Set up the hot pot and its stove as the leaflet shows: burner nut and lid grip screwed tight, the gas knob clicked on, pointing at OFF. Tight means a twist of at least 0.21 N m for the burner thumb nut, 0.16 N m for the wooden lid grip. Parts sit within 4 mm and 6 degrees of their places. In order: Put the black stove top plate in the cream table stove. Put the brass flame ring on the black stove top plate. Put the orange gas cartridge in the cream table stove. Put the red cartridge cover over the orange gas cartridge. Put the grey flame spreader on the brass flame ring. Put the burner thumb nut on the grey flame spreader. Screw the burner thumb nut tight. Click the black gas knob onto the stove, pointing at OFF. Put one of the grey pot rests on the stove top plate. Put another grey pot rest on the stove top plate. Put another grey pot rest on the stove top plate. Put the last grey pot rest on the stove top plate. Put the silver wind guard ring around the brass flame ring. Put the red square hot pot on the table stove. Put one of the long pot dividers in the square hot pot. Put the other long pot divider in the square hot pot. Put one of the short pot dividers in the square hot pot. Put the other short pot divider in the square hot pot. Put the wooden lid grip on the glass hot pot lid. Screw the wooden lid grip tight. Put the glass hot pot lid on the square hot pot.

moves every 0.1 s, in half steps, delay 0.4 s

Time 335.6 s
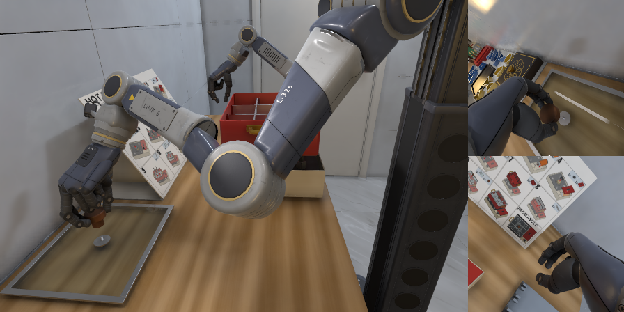C526 R483563507500600500400500494014t515532625i524561626m506561625r490540566l478539560e564560489 L426580358499600500560501580030t515478625i524433626m506433625r490457556l478458551e500547328

hold
L500502497499500502500
L500506497498502503500
L501516498
L501522498
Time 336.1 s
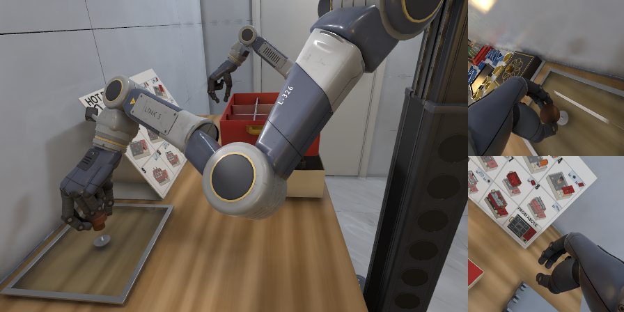C526 R483563507500600500400500494014t515532625i524561626m506561625r490540566l478539560e564560489 L426580358499600500560501580030t515478625i524433626m506433625r490457556l478458551e500547328

L501524498t502480495i498513496m500506498
L501520498
L503510500
hold
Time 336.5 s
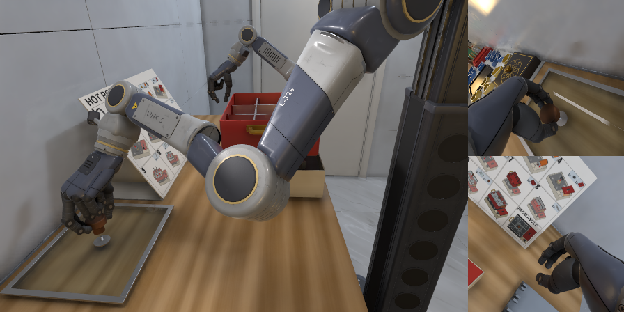C526 R483563507500600500400500494014t515532625i524561626m506561625r490540566l478539560e564560489 L426584358498600499561502579030t515478625i524433626m506433625r490457556l478458551e501549328

hold
L501502498
L501504498
L503502500499508502500
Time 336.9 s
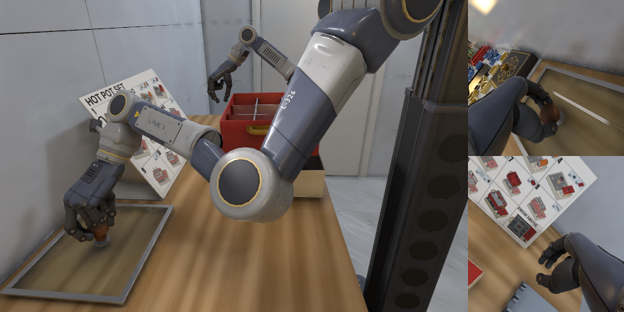C526 R483563507500600500400500494014t515532625i524561626m506561625r490540566l478539560e564560489 L426587358498600499561502579030t515478625i524433626m506433625r490457556l478458551e502550328

L503500500499518502500
L504498498502522501500e513500480
L503498500500524500500
L501500498501530498500
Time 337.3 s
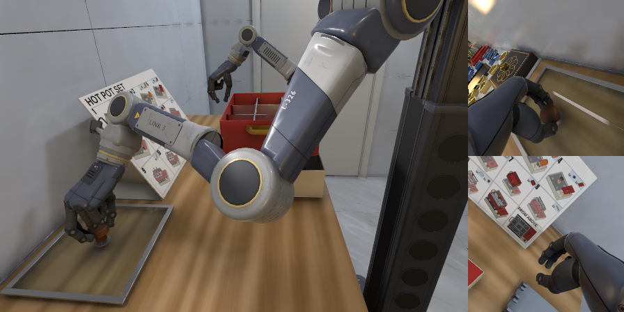C526 R483563507500600500400500494014t515532625i524561626m506561625r490540566l478539560e564560489 L426587358497600498564503577030t515478625i524433626m506433625r490457556l478458551e503550328

L503500500501534498500
L503500500500534497500
L503500500500534497500
L503500500500536497500
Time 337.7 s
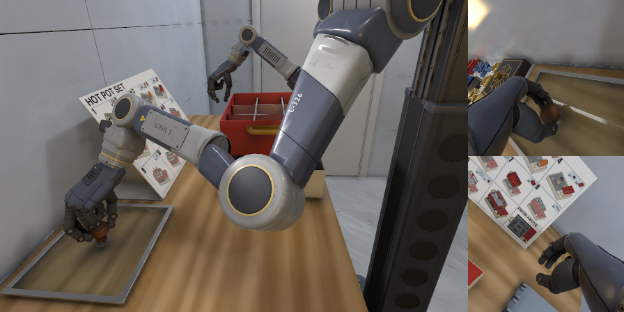C526 R483563507500600500400500494014t515532625i524561626m506561625r490540566l478539560e564560489 L426587358498600500579502562030t515478625i524433626m506433625r490457556l478458551e507551323

L503500500500540497500e516494472
L506502499501564498500
L506502499501592498500e530480443
L506502499500598500500
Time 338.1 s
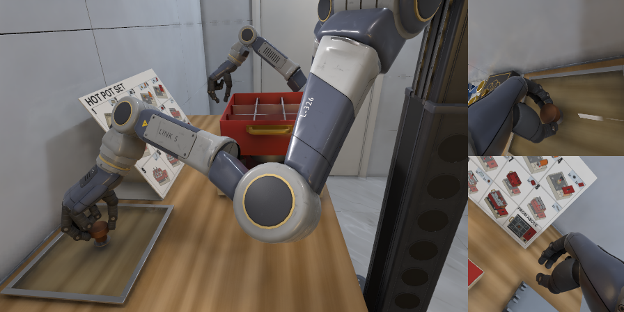C526 R483563507500600500400500494014t515532625i524561626m506561625r490540566l478539560e564560489 L426587358500600499593501538030t515477625i524432626m506433625r490457556l478458551e511551319

L504502498500594500500
L504502498501590498500
L502502497501586498500
L502502497500586497500
